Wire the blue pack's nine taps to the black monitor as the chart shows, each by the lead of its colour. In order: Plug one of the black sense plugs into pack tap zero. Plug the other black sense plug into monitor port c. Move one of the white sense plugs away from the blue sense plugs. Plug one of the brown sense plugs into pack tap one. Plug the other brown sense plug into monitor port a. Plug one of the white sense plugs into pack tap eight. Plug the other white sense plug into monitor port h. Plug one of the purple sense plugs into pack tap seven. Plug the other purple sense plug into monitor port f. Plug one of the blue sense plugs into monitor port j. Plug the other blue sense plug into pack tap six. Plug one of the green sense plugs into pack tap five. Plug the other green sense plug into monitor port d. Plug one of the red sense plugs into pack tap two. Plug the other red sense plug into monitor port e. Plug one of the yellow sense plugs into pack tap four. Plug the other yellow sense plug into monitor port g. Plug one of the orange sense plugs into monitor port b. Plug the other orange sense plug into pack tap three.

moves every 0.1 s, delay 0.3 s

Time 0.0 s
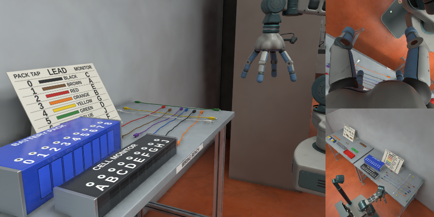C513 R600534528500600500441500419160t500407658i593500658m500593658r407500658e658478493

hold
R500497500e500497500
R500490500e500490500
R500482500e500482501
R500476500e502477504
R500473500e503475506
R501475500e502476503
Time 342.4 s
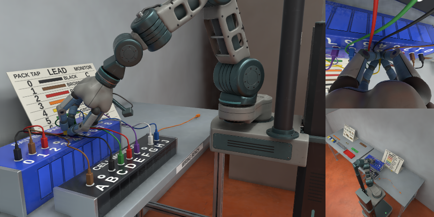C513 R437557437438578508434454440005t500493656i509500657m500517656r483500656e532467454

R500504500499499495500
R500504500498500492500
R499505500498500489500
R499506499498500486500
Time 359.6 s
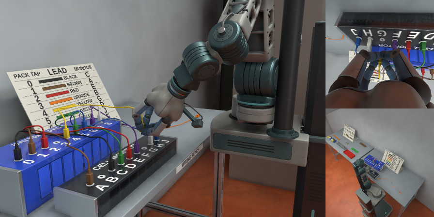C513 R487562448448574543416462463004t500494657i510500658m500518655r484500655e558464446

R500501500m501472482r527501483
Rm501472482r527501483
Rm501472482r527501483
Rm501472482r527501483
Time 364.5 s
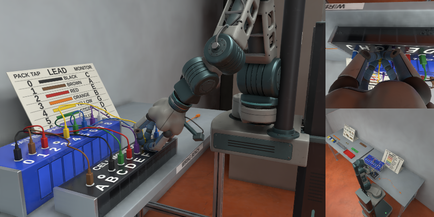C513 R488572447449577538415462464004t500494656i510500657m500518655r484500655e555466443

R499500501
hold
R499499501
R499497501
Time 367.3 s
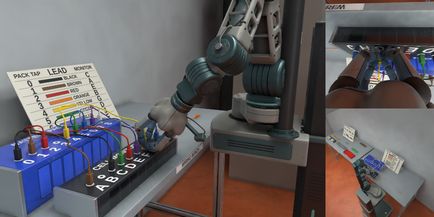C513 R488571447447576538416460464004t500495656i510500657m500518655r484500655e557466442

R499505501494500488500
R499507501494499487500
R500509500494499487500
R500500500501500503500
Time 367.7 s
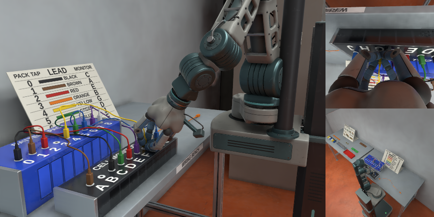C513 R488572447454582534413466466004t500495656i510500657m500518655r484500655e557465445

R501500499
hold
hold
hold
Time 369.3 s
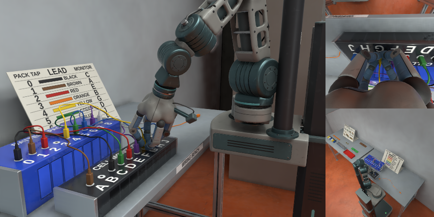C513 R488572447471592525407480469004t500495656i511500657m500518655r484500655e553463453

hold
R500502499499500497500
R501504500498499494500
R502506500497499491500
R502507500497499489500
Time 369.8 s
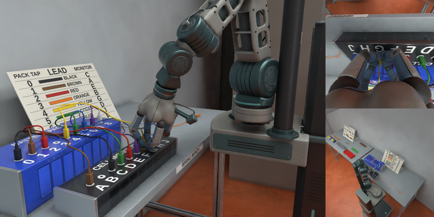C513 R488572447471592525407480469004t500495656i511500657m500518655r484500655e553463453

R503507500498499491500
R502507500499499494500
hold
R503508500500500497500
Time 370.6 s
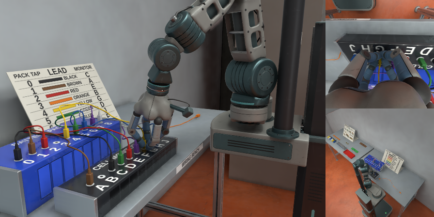C513 R488572447482596520406489469003t500495656i511500657m500518655r484500655e549463455

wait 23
R500501500500500500500t500519487m500473483r527500483
R501504500500500499500t500510492i478500485m500480489r519500489
R502507500501500497500t500494498i497500495m500494498r505500498
R503507500t500488501i510500500m500503502r496500502
Rt500486502i510500500m500504502r495500502
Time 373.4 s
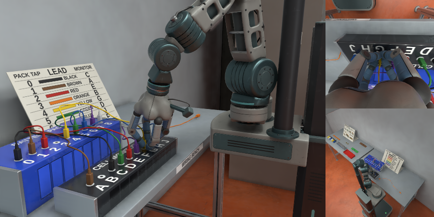C513 R488572447482596520406489469004t500495656i511500657m500518655r484500655e550463455

Rt500488502m500503502r495500502
R501506500t500494501i509500503m500503502r496500502
Rt500494501i509500503
R501505500t500494502i511500504m500503502
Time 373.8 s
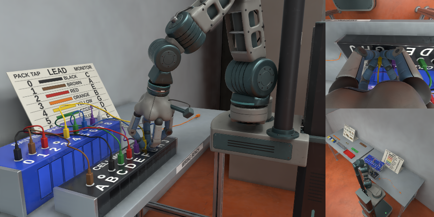C513 R488572447483596521406490469016t500485656i514500655m500520656r480500657e549463455

R501503500t500494503i512500505r501500500
R502501498t500491503i515500505m500505501r500500499
R505497495i516500505m500505501
R508492490t500492502i516500505m500505501
R512485485500500498500t500499501i513500504
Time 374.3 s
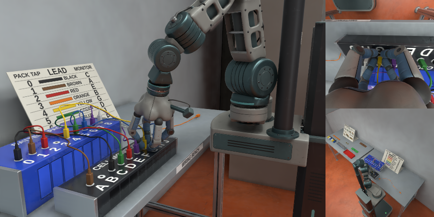C513 R488572447483596520406490469022t500480656i516500655m500521658r477500658e549463455

R513478483499501498500t500495499i510500500m500511500r492500500
R511470490498502495500t500489499i509500498m500514499r485500500
R507462499497504492500i505500498m500512499
R502454509494507490500i502500498m500506499
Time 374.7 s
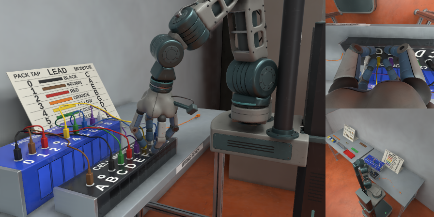C513 R491568443485597520405492469034t500472659i531500660m500526659r477500657e553463455

R501450517492509488500i500500499
R501452525491510488500
R501457531492510489500
R503467540494510490500
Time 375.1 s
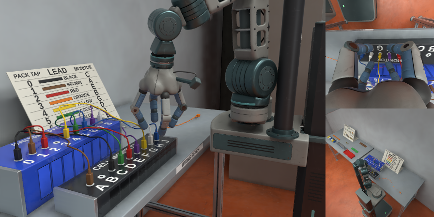C513 R495553442495599516403499475057t500462658i539500658m500538658r463500658e558461460

R504479548495510490500
R504494553495510490500
R504508553494510490500
R504522547491511490500
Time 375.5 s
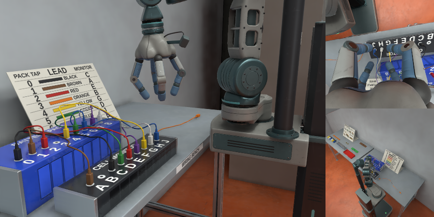C513 R497534454511599504401511488058t500461658i538500658m500538657r462500658e559461467

R504531540488512490500
R503536530486512491500
R502539522484512491500
R502539515483512492500
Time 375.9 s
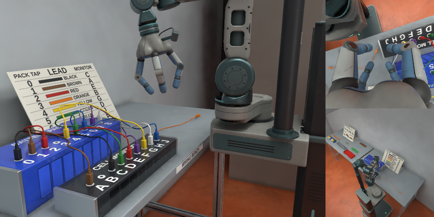C513 R499537475524597491403525501058t500461658i538500658m500538657r462500658e552461470

R501538512482512492500
R501537511482512493500
R501537511483512494500
R502535509485510495500e472524546
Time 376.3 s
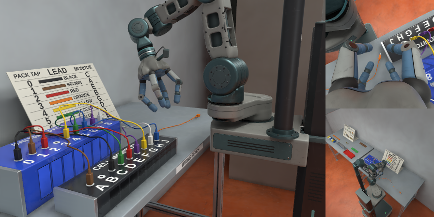C513 R500553484533587464408539510058t500461658i538500658m500538657r462500658e534463483

R502533507488508496500
R501528504492506497500
R500522502495504498500
R500514500
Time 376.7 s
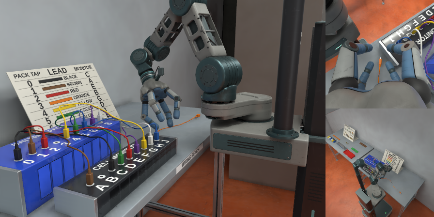C513 R501568488533571438415551513058t500461658i538500658m500538657r462500658e519471505

R500508500
hold
hold
R500500500500500500500
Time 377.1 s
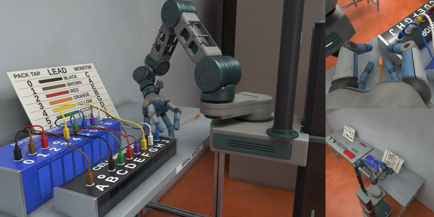C513 R501578489531563429417555513058t500461658i538500658m500538657r462500658e513479515

hold
hold
R499500500t500508500i493500500m500493500r507500500
R499501500t500513500i488500500m500488500r512500500
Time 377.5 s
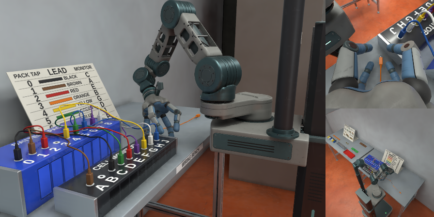C513 R501578489531564429417555513058t500461658i538500658m500538657r462500658e513479515

R499502500t500513500i488500500m500488500r512500500
R499504500t500501499i495500498m500498499r502500499
R499505500t500498498i491500496m500499498r501500498
R499506500m500500498r500500498
R498506500r501500498
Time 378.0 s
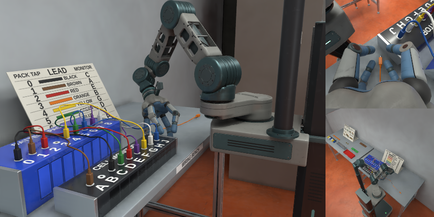C513 R501578489531563429417554513038t500472658i536500659m500529658r471500658e513479516

R498506500502500499500i490500497
R498510500
R498514500
R497517499
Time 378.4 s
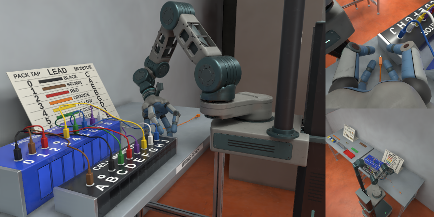C513 R501579489531563428417554511039t500470656i538500658m500528656r472500656e512480517

R496519497
R495519496
R495518495
hold
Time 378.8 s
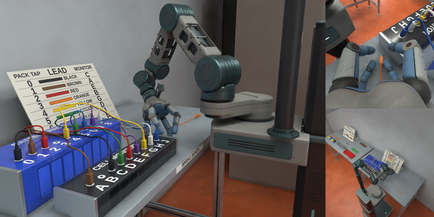C513 R501580490531561427416554509038t500470656i544500657m500528656r472500655e511482519

hold
R494515493
hold
hold
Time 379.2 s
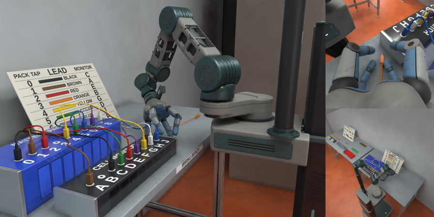C513 R502582491531559425415552506038t500470656i549500657m500528656r472500655e511484521

hold
hold
hold
R494514493
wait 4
R494514493
R494512493
R494509493
R494504494
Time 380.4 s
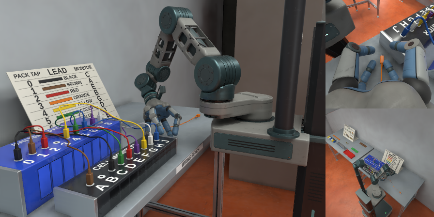C513 R502581490530559425415552506038t500470656i548500657m500528655r472500655e511484521

R495499495
R496494496i484500498
R497491498
R498493500
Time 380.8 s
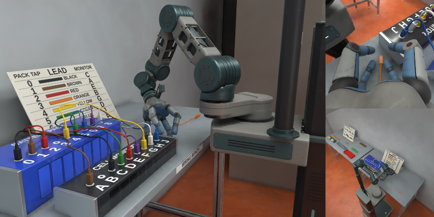C513 R501580490531560426416553508038t500470656i542500657m500528655r472500655e511482520

Rt500503500i493500499m500498500r503500500
Rt500504499i494500499m500496499r504500499
Rt500502501i500500502m500500502r499500502
Rt500501501i500500502m500500502r499500502
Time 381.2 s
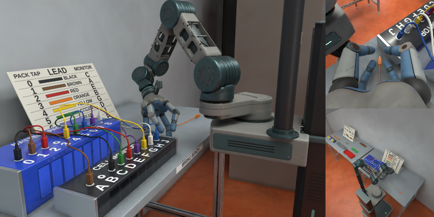C513 R500577489531563429417554512038t500470656i529500655m500528655r472500655e513479516

R500500500t500488502i513500502m500513502r487500503
Rt500489501i512500501
hold
R501500500
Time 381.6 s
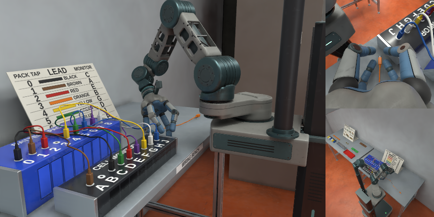C513 R500577489531564430417555513035t500473657i527500657m500527657r472500656e513479515

hold
R500500500
hold
R500499501
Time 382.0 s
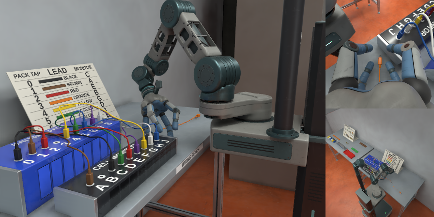C513 R500577489531564430417555513057t500462658i538500657m500538657r462500658e513478515

R500497501
R501497500
R501498500
R500499500
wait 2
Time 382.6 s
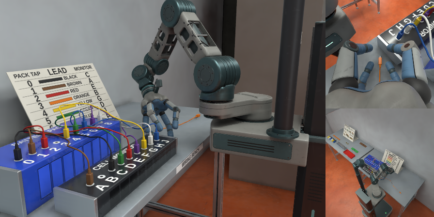C513 R500576489531564430417555513057t500462658i539500657m500538657r462500658e513478515

hold
R500502500t500512500i488500500m500488500r513500500
R500504500
R500505500t500511500i488500500m500488500
R500506500t500506498i491500497m500491497r510500497
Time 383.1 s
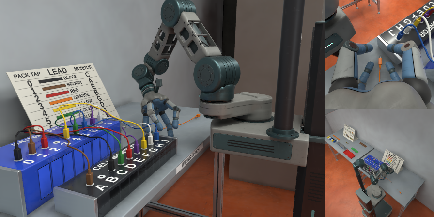C513 R500576489532564430417555513057t500462658i538500657m500538657r462500658e513478515

R500506501t500502500i497500500m500497500r502500500
R500505501t500507498i491500497m500491497r510500496
R499505500t500499501i502500501m500502501r499500501
R499506500500499500500i501500501m500502501r498500501
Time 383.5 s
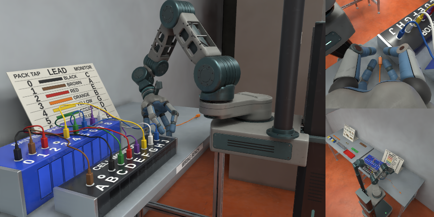C513 R500578489532563429417555512030t500475657i525500656m500525656r476500657e512479516

R500508500t500497501
R501509500e499506500
R501511500e499508500
R500511500t500505500i496500500m500496500r505500500
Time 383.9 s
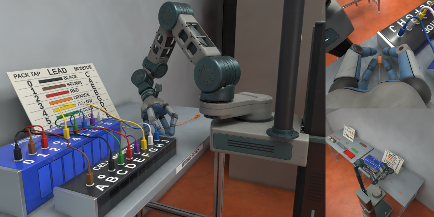C513 R500581489532563430417555512029t500475657i524500657m500524657r477500657e511480516

R499508500i495500500
R500506500t500505500m500497501r504500501
Rt500505500i495500500m500504501r497500501
R500504499t500505500i495500500
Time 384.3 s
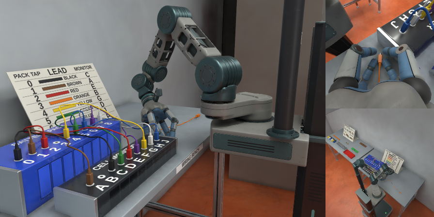C513 R500584489532563430417555511025t500477658i523500657m500521656r479500657e510483517

Rt500505500i495500500
Rt500505500i495500500m500504502
Rt500505500i495500500
Rt500505500i495500500
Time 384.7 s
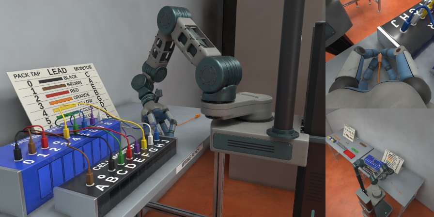C513 R500585489532563430417555511017t500483658i517500657m500519655r481500656e510484517

Rt500505500i495500500m500505502
Rt500506500i495500500
Ri494500499
Rt500504498i495500497m500501501r500500501
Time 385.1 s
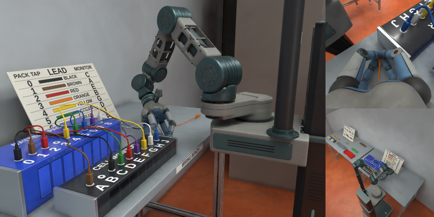C513 R500585489532564430417555511011t500489658i513500658m500519655r481500656e510484517

Rt500510493i485500491m500491496r510500495
Rt500517488i474500482m500480489r521500488
R500502499t500523484i466500475m500472482r529500481
Rm500473483
R500499500t500521486i468500476
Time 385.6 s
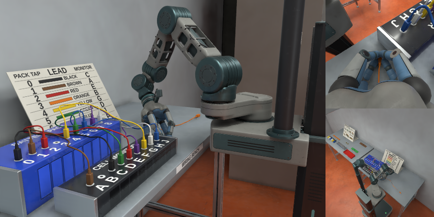C513 R500585489532564430417555511009t500491658i511500658m500519655r481500656e510484517

R500495500
R500490500
R500487500
R500485500
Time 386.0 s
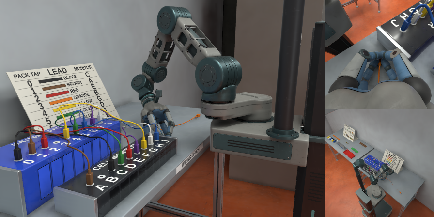C513 R500585489532564430417555512005t500493656i510500657m500517654r483500655e510484517

R500485500
R500491500
R501497500
hold
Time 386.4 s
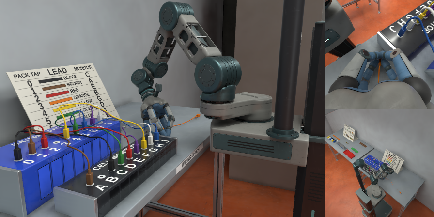C513 R500579489532564430417555512005t500493656i510500657m500517654r483500655e512480516

hold
hold
hold
hold
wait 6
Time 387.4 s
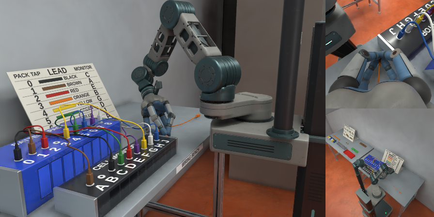C513 R500578489532564430417555512005t500493656i510500657m500517654r483500655e512479515

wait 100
R498496504501500501500
R497491508503499503500
R494482515505497506500
R491473522507496508500
R489466528510494512500
R487462531513493514500
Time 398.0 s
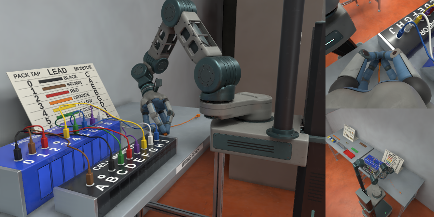C513 R499575492531567432416552512005t500493656i510500657m500517654r483500655e514478514

R487461529515492516500
R487462528516491517500
R488463526516491517500
R489464525515491517500
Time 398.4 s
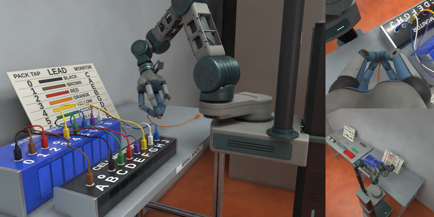C513 R494560504523582447407533512005t500493656i510500657m500517654r483500655e522469506

R489465525515492517500
R489465524516492517500
R489465522516491517500
R488465521516491517500
